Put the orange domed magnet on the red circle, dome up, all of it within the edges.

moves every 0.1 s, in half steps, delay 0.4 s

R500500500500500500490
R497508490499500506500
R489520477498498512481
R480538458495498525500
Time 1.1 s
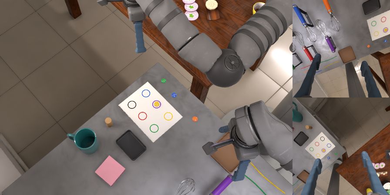C566 R491726410500600500484500599124e549686355 L558731311500600500484500599124e626675264

R472556439493496535471
R470568425489494542500
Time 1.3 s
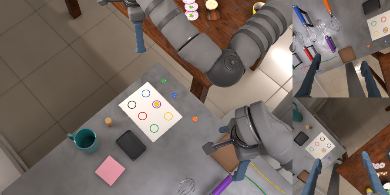C566 R491726410500600500484500599124e549686355 L558731311500600500484500599124e626675264

R471576417488492546500
R479562432489494538500e561644506
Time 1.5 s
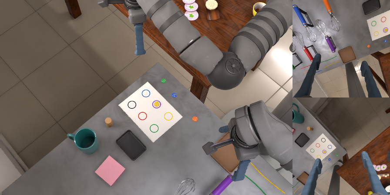C566 R490728407496600499483500599117e550689354 L558731311500600500484500599124e626675264

R488538457493496523500e535612522
R496514482e506576531
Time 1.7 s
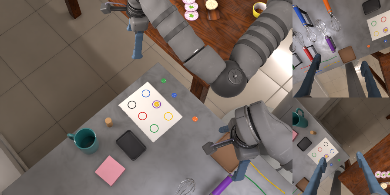C566 R487733402485599497482500598094e553697352 L558731311500600500484500599124e626675264

Re491558536
R496512488497498506491
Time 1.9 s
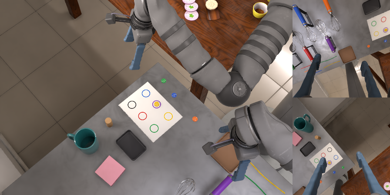C566 R485739395472596494480501598094e558709351 L558731311500600500484500599124e626675264

R493538461495494521500
R493566432492488531481
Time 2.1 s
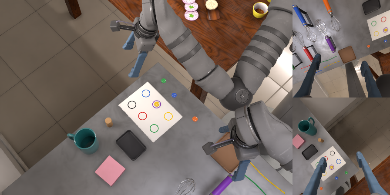C566 R484742392467594492479501598094e563721352 L558731311500600500484500599124e626675264

R504588411493482537500e596686614
R519594403493476535472e611664620
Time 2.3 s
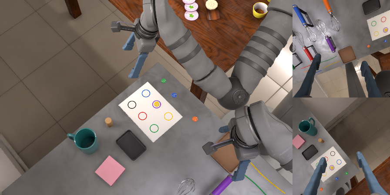C566 R484742392466594492479501598094e562726355 L558731311500600500484500599124e626675264

R537596400492472529500e616634616
R554590406495470521490e604606615
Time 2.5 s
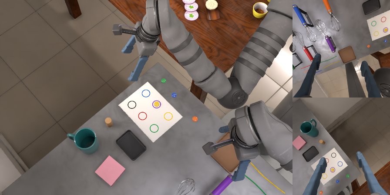C566 R483745389460591491478500598094e564733359 L558731311500600500484500599124e626675264

R574586418499466510500e591582607
R591580427506464501491e573560595
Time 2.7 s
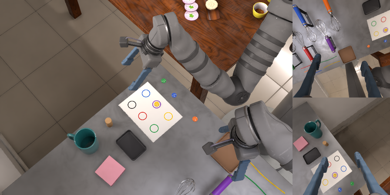C566 R483753381452587488473499596071e571749368 L557731311500600500484500599124e626675264

R607570443511462490500e558542575
R615560454514462482490e540528559
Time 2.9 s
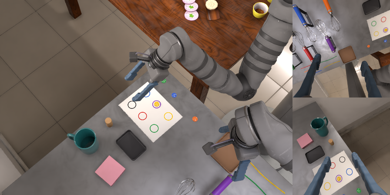C566 R486761373446582483466497594061e580761377 L558731311500600500484500599124e626675264

R617548468517464476500e515520554
R608538478517468476491e494514557
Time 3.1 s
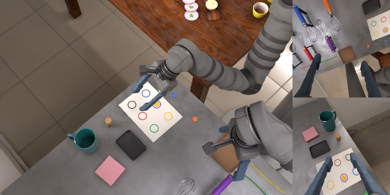C566 R492768366445581478457495590051e588769386 L558731311500600500484500599124e626675264

R585526489515474478500e479510553
R564516494512480482500e468506549
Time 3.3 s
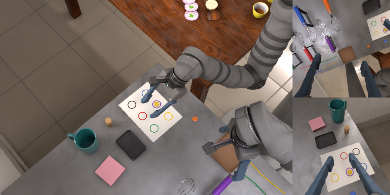C566 R501774361450583476448493585042e594773393 L558731311500600500484500599124e626675264

R548510496510486485500e455502554
R539502493506486487500e407494603
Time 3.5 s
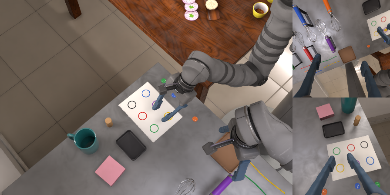C566 R511778359458587475439493579032e597775398 L558731311500600500484500599124e626675264

R548506496510486485500e357472650
R571512501515480478500e322442665
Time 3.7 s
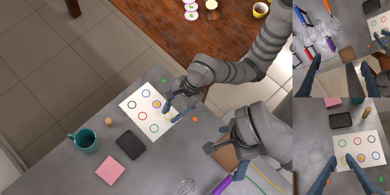C566 R519780358465591477433493574028e596776402 L558731311500600500484500599124e626675264

R586518509520478471500e336426633
R582516511518478471500e378430583
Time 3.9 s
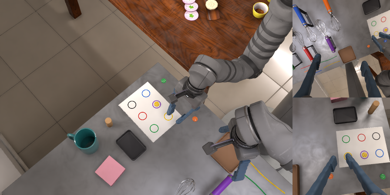C566 R523781357470593478430494571028e594776406 L558731311500600500484500599124e626675264

R562510512513484478500e423450543
hold
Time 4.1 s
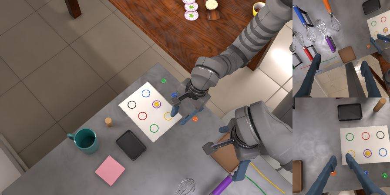C566 R527781356474594479426494568028e584775417 L558731311500600500484500599124e626675264

R514500502503496492500
R502498500
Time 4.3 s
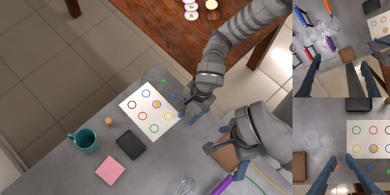C566 R534782356482597484422496562028e569769430 L558731311500600500484500599124e626675264

hold
hold
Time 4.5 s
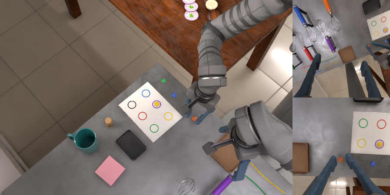C566 R540783357488598487419498559028e561764435 L558731311500600500484500599124e626675264

hold
R500516498506490497500
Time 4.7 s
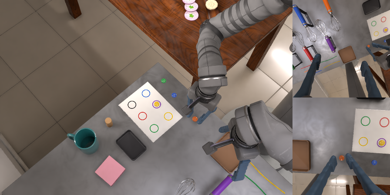C566 R541783358490599488418499558028e559763436 L558731311500600500484500599124e626675264

R502532498511482494500
R502542500515474492500
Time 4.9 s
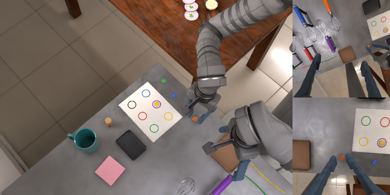C566 R540783358491599488418500558028e559763436 L558731311500600500484500599124e626675264

R502540502517474490500
R500534502511480492500
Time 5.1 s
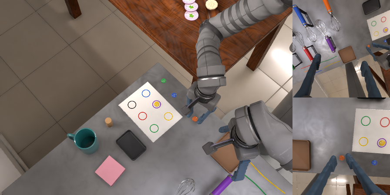C566 R540783358491599488418500557028e559763436 L558731311500600500484500599124e626675264

R500528500
hold
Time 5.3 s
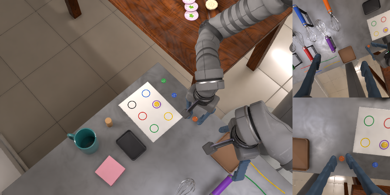C566 R541786357494599491415499552028e558763435 L558731311500600500484500599124e626675264

hold
hold
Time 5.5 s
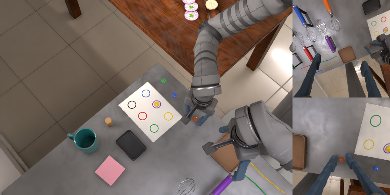C566 R541790358497600495411500546028e557762434 L558731311500600500484500599124e626675264

hold
R500514500500500500490
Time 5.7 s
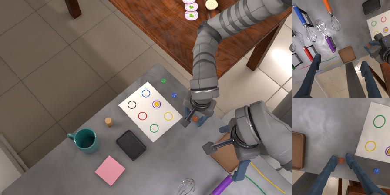C566 R541791358498600497410500543028e557762433 L558731311500600500484500599124e626675264

R500514500500500500490
R500514500500500500490
hold
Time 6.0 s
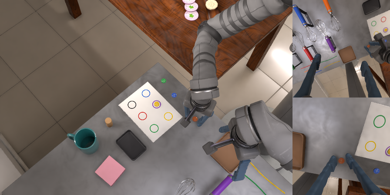C566 R541791358499600497410500543028e557762433 L558731311500600500484500599124e626675264

R502514500500500500493
hold
hold
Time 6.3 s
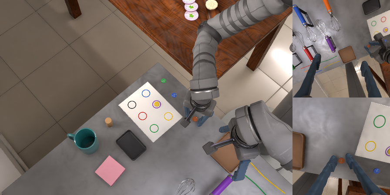C566 R541791358499600497410500543028e557762433 L558731311500600500484500599124e626675264

R502514500498500500504
hold
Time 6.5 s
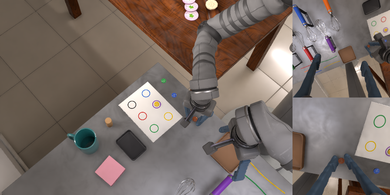C566 R541791358499600497410500543019e557762433 L558731311500600500484500599124e626675264

hold
R502512500500500500500
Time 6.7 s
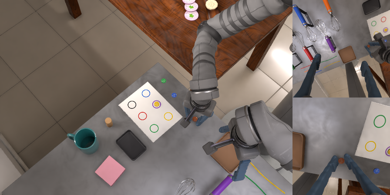C566 R541791358499600498410500543019e556761433 L558731311500600500484500599124e626675264

R502502500
R500490500
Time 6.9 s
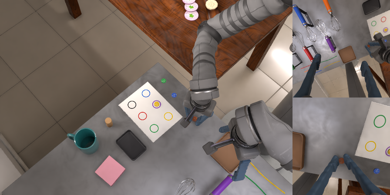C566 R541791358499600497410500543015e557762433 L558731311500600500484500599124e626675264

R490474501
R474458501498500500500
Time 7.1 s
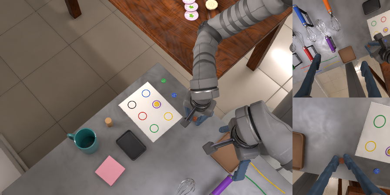C566 R541791358498600497410500543015e557762433 L558731311500600500484500599124e626675264

R442450504496500501500
R414452505496500501500
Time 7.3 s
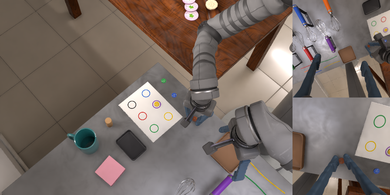C566 R541791358498600497410500543015e557762433 L558731311500600500484500599124e626675264

R392460508496500503500
R382472508496500503500e469472494
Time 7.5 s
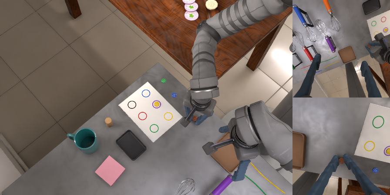C566 R540789358498600497410500543015e556761433 L558731311500600500484500599124e626675264

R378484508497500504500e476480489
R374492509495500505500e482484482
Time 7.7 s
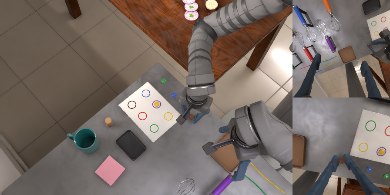C566 R535785358498600496410500543015e552758434 L558731311500600500484500599124e626675264

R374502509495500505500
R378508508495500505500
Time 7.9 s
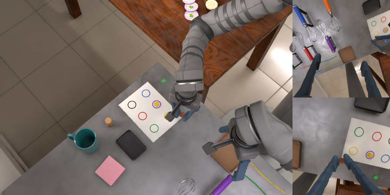C566 R526781359498600495410501543015e549755433 L558731311500600500484500599124e626675264

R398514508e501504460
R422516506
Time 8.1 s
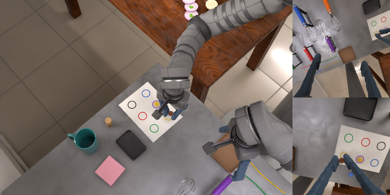C566 R515780359498600494410501543015e546753432 L558731311500600500484500599124e626675264

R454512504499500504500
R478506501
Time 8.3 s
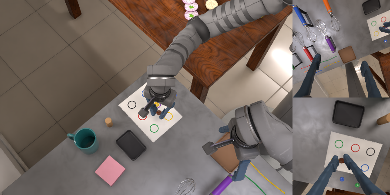C566 R505780360497600492410501543015e545752431 L558731311500600500484500599124e626675264

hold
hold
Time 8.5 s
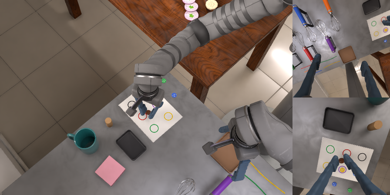C566 R496781361497600491410501543015e544751427 L558731311500600500484500599124e626675264

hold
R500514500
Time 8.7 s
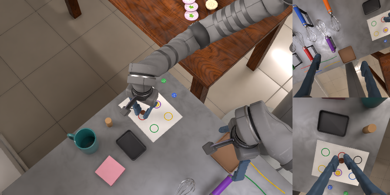C566 R492782361496599491410500543015e545752425 L558731311500600500484500599124e626675264

R500528498
R500536498e527526478
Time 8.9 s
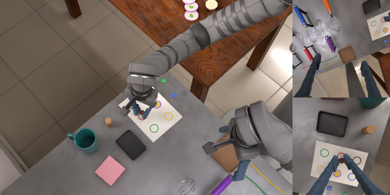C566 R492782361495599491410500543015e545752424 L558731311500600500484500599124e626675264

R500536500e529526478
R502528500
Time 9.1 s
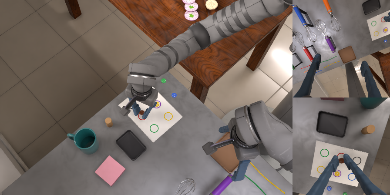C566 R492782361495599491410500543015e545752424 L558731311500600500484500599124e626675264

R500520500500500500510
R498510500500502500507
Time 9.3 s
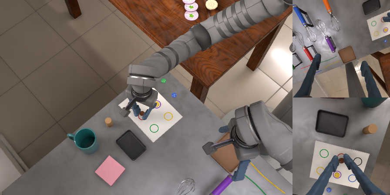C566 R492785361496599491410500543015e546753424 L558731311500600500484500599124e626675264

hold
hold
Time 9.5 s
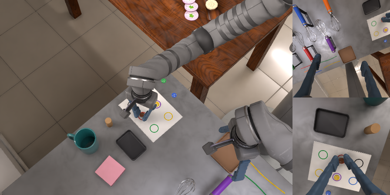C566 R492788361496599490410500543015e549756422 L558731311500600500484500599124e626675264

hold
hold
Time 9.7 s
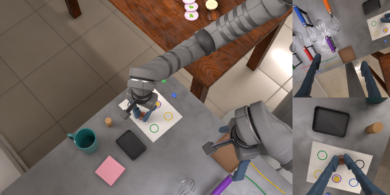C566 R492790361496599490410500543016e550757421 L558731311500600500484500599124e626675264

hold
hold
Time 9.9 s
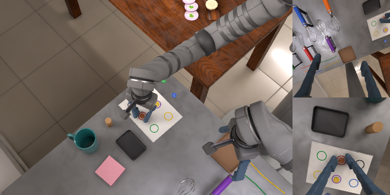C566 R492790361496599490410500543025e550757420 L558731311500600500484500599124e626675264

hold
R500484500498498502500
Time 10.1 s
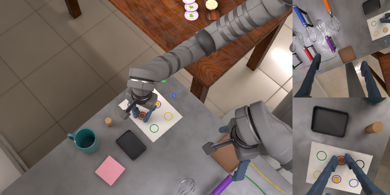C566 R492790361496599490410500544022e550757420 L558731311500600500484500599124e626675264

R500464500496498503507
R500432500493500505500
R502408500489500506540
R504390501487500506539
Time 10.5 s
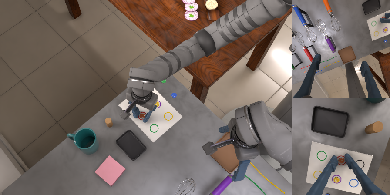C566 R492790361496599490410500543022e550757420 L558731311500600500484500599124e626675264

R507388505487500506521
R509402507488500504500
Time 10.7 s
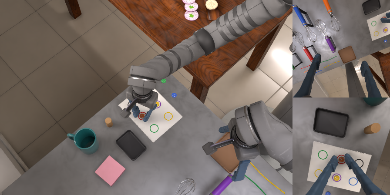C566 R492787361495599489410500543022e550757421 L558731311500600500484500599124e626675264

R509424507490500503500e472468530
R506454503
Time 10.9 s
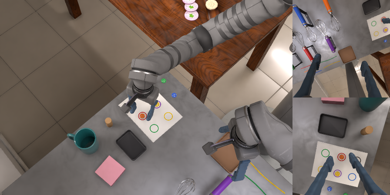C566 R492778361492599486410499543062e548755423 L558731311500600500484500599124e626675264

R502480502496500501500
hold
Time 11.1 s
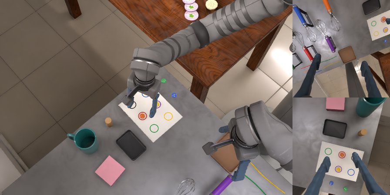C566 R492769361490598482410499543070e545752426 L558731311500600500484500599124e626675264

hold
R500500500
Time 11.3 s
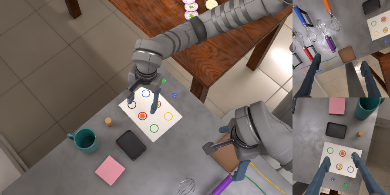C566 R493763362489597479410499543070e542749428 L558731311500600500484500599124e626675264

hold
hold
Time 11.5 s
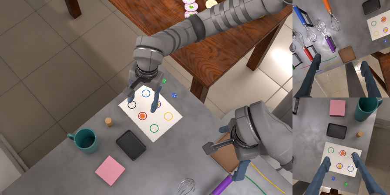C566 R493761362489597479410499543070e541748429 L558731311500600500484500599124e626675264

hold
hold
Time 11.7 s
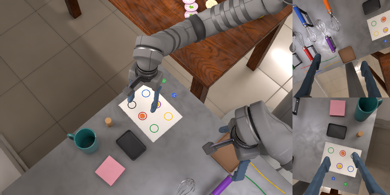C566 R493761362489597478410500543070e541748429 L558731311500600500484500599124e626675264

hold
hold
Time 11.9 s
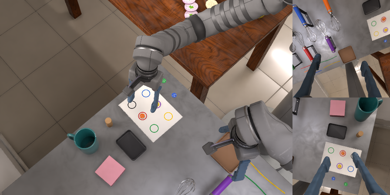C566 R493761362489597478410500543070e541748429 L558731311500600500484500599124e626675264

hold
hold
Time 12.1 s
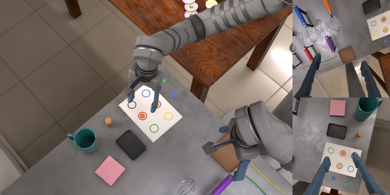C566 R493761362489597478410500543070e541748429 L558731311500600500484500599124e626675264

hold
hold
